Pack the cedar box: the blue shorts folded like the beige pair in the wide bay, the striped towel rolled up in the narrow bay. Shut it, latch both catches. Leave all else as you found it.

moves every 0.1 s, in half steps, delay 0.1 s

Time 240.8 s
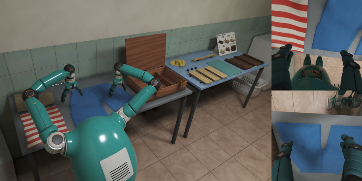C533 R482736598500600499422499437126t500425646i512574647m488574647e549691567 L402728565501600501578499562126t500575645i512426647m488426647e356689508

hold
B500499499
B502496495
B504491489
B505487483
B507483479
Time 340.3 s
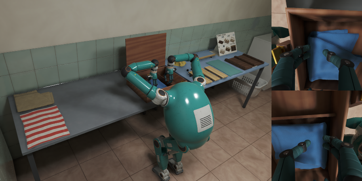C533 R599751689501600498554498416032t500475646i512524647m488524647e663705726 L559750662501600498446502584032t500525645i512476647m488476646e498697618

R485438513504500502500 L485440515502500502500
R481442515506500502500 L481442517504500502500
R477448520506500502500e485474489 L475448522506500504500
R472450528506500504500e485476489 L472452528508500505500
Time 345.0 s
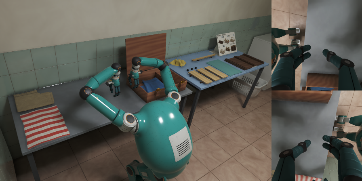C533 R509731616496600505566507425032t500475646i512524647m488524647e572696650 L473730584495600505435493576032t500525645i512476647m488476646e433692523

B491540509
B491540508
B490539508
B490539508
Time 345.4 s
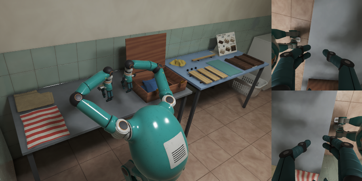C533 R496731600496600505568507427032t500475646i512524647m488524647e558696635 L460730567495600505433493574032t500525645i512476647m488476646e423692505

B491538508
B492538508
B492537508
B492536508
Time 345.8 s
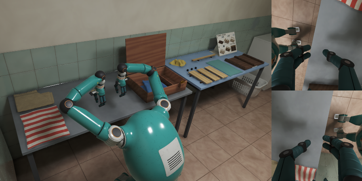C533 R484731585495600505569507428032t500475646i512524647m488524647e545696621 L449730551495600505431493572032t500525645i512476647m488476646e413692487

B492535507
B492534507
B492533507
B492532507
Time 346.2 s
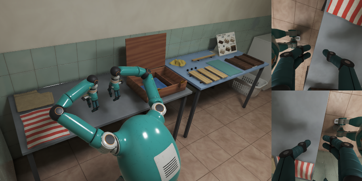C533 R473731570495600505571507430032t500475646i512524647m488524647e534696608 L439730536495600505430493571032t500525645i512476647m488476646e404692472

B493531506
B493530506
B493528506
B494527506
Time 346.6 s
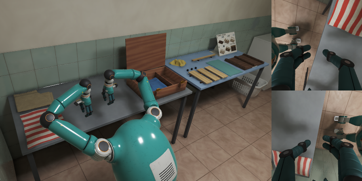C533 R464731558495600505572507431032t500475646i512524647m488524647e524696597 L431730523495600505428493569032t500525645i512476647m488476646e398692458

B495525505
B495524505
B495522505
B495520504
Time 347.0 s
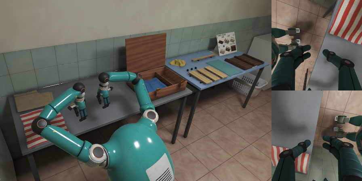C533 R457731547495600505573507432032t500475646i512524647m488524647e516696587 L424730512494600505427493568032t500525645i512476647m488476646e392692446

B495519504
B496517504
B497515503
B497514503
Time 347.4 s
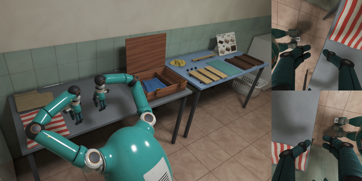C533 R452731540495600505574507433032t500475646i512524647m488524647e511696581 L420730504494600505426493567032t500525645i512476647m488476646e388692438

B497512503
B498510502
B498508501
B499506501
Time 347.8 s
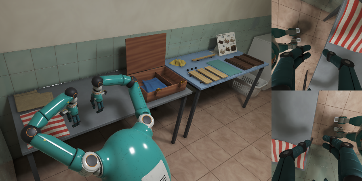C533 R449731535495600505575507434032t500475646i512524647m488524647e508696577 L417730499494600504426493567032t500525645i512476647m488476646e386692433

B499504501
hold
hold
hold
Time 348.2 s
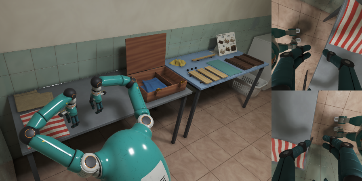C533 R449731534495600505575507434032t500475646i512524647m488524647e507696576 L417730498494600504426493567032t500525645i512476647m488476646e385692432

hold
hold
R483502493500502500500t500496500i500504500m500504500 L482500497500502500500t500505500i500496500m500496501
R463504485500504500500t500488500i500512500m500513500 L462502497500504500500t500513500i500487500m500487501
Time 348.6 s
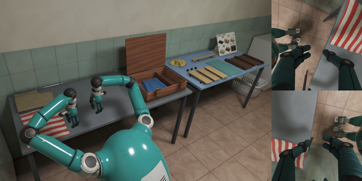C533 R447731534495600505574507433033t500474646i512524647m488524647e506696575 L415729498494600504426493567033t500526645i512475647m488476646e385692431

R438508476498506498500t500487500i500514500m500514500 L435508492498506498500t500514500i500486500m500486500
R422512471498508498500t500490500 L417512492498508498500t500510500
R416518472498508498500e431500459 L409518494498508498500i500495500
R414522472498510500500 L409522494498508498500
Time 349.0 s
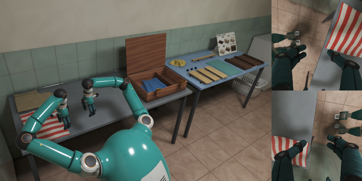C533 R432734528497600503571504429058t500462646i512537647m488537647e491697568 L398732497496600503430495571059t500539646i512463647m488462646e382698426

R416526476498510500500 L414526496498510498500
R420532479500510500500 L416530498498510500500
R425536485500510500500 L422536499498510500500
R427538487498510500500 L426538501498508500500
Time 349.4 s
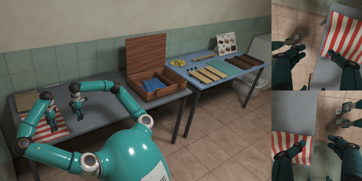C533 R414740523498600503565503424059t500461646i512538647m488538647e478700557 L380739496498600502436497576060t500539646i512462647m488462646e379703423

R431542491498508500500 L428542505498508500500
R435544494498508500500 L432544507500510498500e494516504
R440546498498510500500 L436546508500510498500
R444546500498510500500 L440546508498510500500
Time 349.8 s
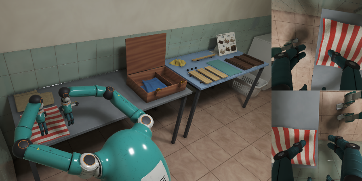C533 R399750522500600501559501419059t500461646i512538647m488538647e468706548 L365748497500600501441499581060t500539646i512462647m488462646e378708424

R448548504498510500500e469522460 L445550512498510500500
R452550507500508500500 L449550514498508500500
R457552509500504502500 L455554515500504500500
R463556513 L461558515
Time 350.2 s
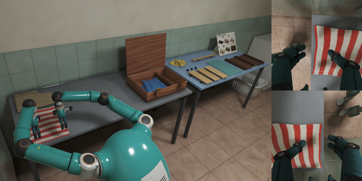C533 R389761523500600500555500416059t500461646i512538647m488538647e461713539 L353760500500600500446500584060t500539646i512462647m488462646e376713430

R471548514 L471548512
R483534509500500500500 L483534509
R492516505 L492518505
hold
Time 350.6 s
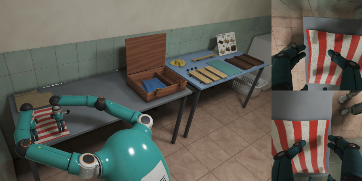C533 R384769525500600500554500416059t500461646i512538647m488538647e458718535 L348768502500600500446500584060t500539646i512462647m488462646e376717432

hold
hold
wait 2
R498512500 L500510502
R498522502 L498522504
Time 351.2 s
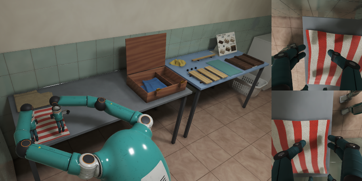C533 R384769525500600500554500416059t500461646i512538647m488538647e458719535 L349768502500600500446500584060t500539646i512462647m488462646e376717432

R498528502 L496528506
R498526504 L496526506
R496526504 L496526506
R496526504 L496524504
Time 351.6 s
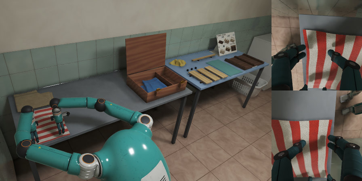C533 R384775526500600500554500416059t500461646i512538647m488538647e458722536 L348774503500600500446500584060t500539646i512462647m488462646e375720433

R498516502 L498514502
hold
hold
L500500500500502498500
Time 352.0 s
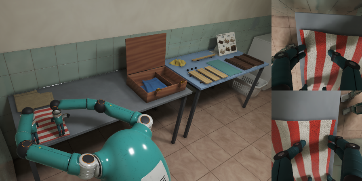C533 R383778526500600500554500416059t500461646i512538647m488538647e457723536 L348776504500600500446500584060t500539646i512462647m488462646e375721434

R500502500 L500504500
R500506500 L500506500500500500500
R500508500 L500508500
R500508500 L500508500
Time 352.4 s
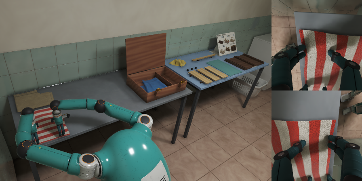C533 R383779526500600500554500416059t500461646i512538647m488538647e457724536 L348777504500600500446500584060t500539646i512462647m488462646e375721434

R500508500 L500508500
R500508500 L500508500
R500508500 L500508500
R500508500 L500508500
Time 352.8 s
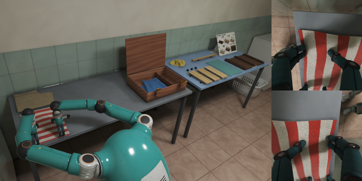C533 R384780526500600500554500416059t500461646i512537647m488537646e457724536 L348778504500600500446500584060t500539645i512462647m488462646e375722434

L500510500
hold
R498508500502502500500 Lm500501501
hold
Ri500501500m500501500 Lt500501500
hold
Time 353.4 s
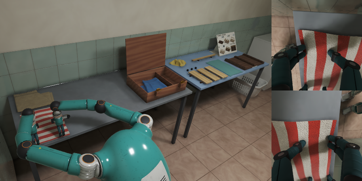C533 R384780526500600500554500416060t500461646i512538646m488538646e457725536 L348778504500600500446500584060t500539645i512462647m488462647e375722434

Rm500502500
Rt500499500m500502501
Ri500502500
hold
Rt500504500i500497501m500497501 Lt500496500i500504500m500505500
Rt500505500i500495501m500495501 Lt500495500i500505500
Rm500495500 Lm500505500
R498508502t500505500i500495500m500495500 Lt500495500i500505500m500505500
Rt500505500i500495500m500495500 Lt500495500i500505500m500505500
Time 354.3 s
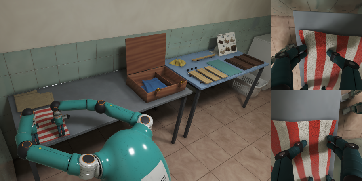C533 R384780525500600500554500416052t500465646i512534647m488534647e457725536 L348778504500600500446500584052t500535645i512466647m488466647e375722434

Rt500505500i500495500m500495500 Lt500495500i500505500m500505500
Rt500505500i500495500m500495500 Lt500495500i500505500m500505500
Rt500506500i500495500m500495500 Lt500495500i500505500m500505500
Rt500506500i500495500m500495500 Lt500495500i500505500m500505500
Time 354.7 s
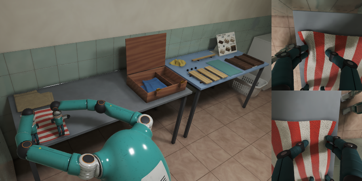C533 R384780526500600500554500416043t500470646i512530646m488530646e457724536 L348778504500600500446500584043t500531645i512471647m488470647e375722434

Rt500506500i500495500m500495500 Lt500495500i500505500m500505500
Rt500506500i500495500m500495500 Lt500495500i500505500m500505500
Rt500506500i500495500m500495500 Lt500495500i500505500m500505500
Rt500506499i500495500m500495500 Lt500495500i500505500m500505500
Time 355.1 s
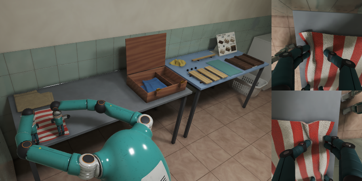C533 R384780526500600500554500416032t500477646i512526646m488526646e457724536 L348778504500600501446500584033t500526645i512476646m488475646e375722434

Rt500506499i500495500m500496500 Lt500495500i500505500m500505500
Rt500506499i500496500m500496500 Lt500496500i500504500m500504500
Rt500505500i500496500m500496500 Lt500496500i500504500m500504500
Rt500504500i500496500m500496500 Lt500496500i500504500m500504500
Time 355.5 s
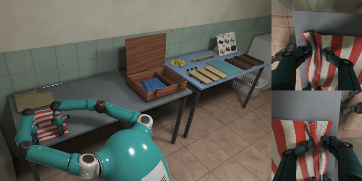C533 R384780526500600500554500416021t500483645i512521646m488521646e457725536 L348778504500600501446499584024t500521645i512481646m488480646e375722434

Rt500504501i500496501m500496501 Lt500496500i500504500m500504500
Rt500504501 Lt500496500i500504500m500504500
R500508502t500505500i500496500m500496500 Lt500496500i500504500m500504500
Rt500506500i500495500m500495500 Lt500496500i500504500m500504500
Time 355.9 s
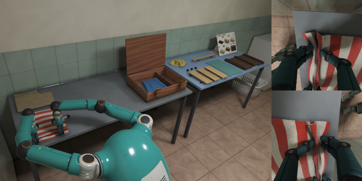C533 R384780526500600500554500416013t500487646i512517647m488518647e457724536 L348778504500600501446499584016t500518645i512485646m488484646e375722434

Rt500506499i500495500m500495500 L498512498t500496500i500504500m500504500
Rt500506499i500496500 Lt500496500i500504500m500504500
Rt500501499i500495500m500495500 L500510498t500501500i500504500m500504500
Ri500495500m500494500 Lt500501500i500505500m500505500
Ri500495500 Li500505500m500505500
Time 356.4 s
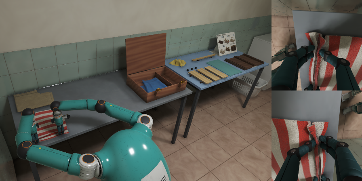C533 R384780526500600500554500416007t500490646i512513647m488515647e458724536 L348778504500600501446499584012t500516645i512488647m488486647e375722433

R498508502i500494500m500494500 Li500505500m500505500
Rt500501500i500494500m500493500 Li500506500m500506500
Rt500501500i500494500 Li500506500m500506500
Ri500493499m500498499 Li500507499m500506499
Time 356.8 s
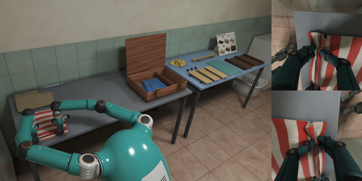C533 R384780525500600500554500416005t500487646i512509648m488510648e457724536 L348778503500600501446500584010t500518646i512492648m488490647e375722433

Rt500508497i500493497m500493497 L496510500i500507499m500507499
Rt500519491i500486493m500485493 Li500503499m500503499
Rt500527485i500479489m500478489 Lt500488496i500509496m500510496
Rt500528483i500478488m500477488 L498510500t500478490i500517491m500517491
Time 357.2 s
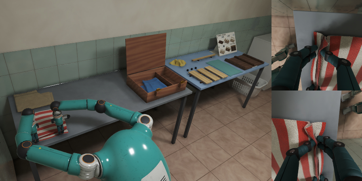C533 R384780526500600500554500416001t500489645i512507647m488508647e457724536 L348778504500600501446500584006t500518645i512495647m488493647e375722434

Rt500527484 Lt500472486i500521488m500522488
Rm500479489 Lm500520489
hold
L498510498
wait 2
R498498502502500500500 L498500498500500500500
R498484504 L498486500
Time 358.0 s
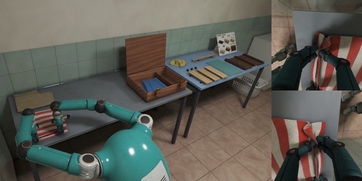C533 R384780526500600501554501416000t500490645i512507646m488507646e457724536 L348778504500600501446499584002t500515645i512496646m488495646e375722433

R498466506504500502500 L496466502502500502500
R498448506506500504500 L498448506506500506500
R500434506508498505500 L498436506508498505500
R498426506510498505500 L496428506508498505500
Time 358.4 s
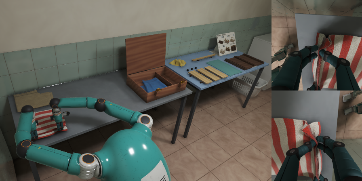C533 R383769527497600505554506416000t500490645i512507646m488507646e458718536 L347768505497600505446494584002t500515645i512496646m488495646e376718432

R499426508510500505500 L497424508508500505500
R499424508510500505500 L499424508511500507500
R501424508513500507500 L501424508513500507500
R501424508513500509500e511450489 L499424508513500507500
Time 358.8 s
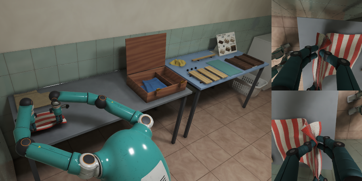C533 R382753529492599513554515417000t500490645i512507646m488507646e459710533 L347751507492599513447485583002t500515645i512497646m488496646e377712431

R501424510513500509500 L499424510513498509500
R503424510513500507500 L501426510513498509500
R503426510513500507500 L503426510513500509500
R503424510515500509500 L503426510513500509500
